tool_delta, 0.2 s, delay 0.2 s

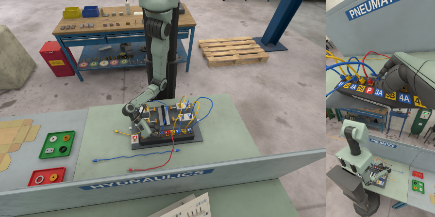R -28 914 508, 75 65 13, 13 5 -99, 0, tips 20 43 148, 23 70 150, 8 54 75, -14 52 67. Base. Camera 1033, -1 79 62, 100 1 0

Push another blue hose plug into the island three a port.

R491499509500500500500t504519494i503481492m500500500r500500500 B500500500
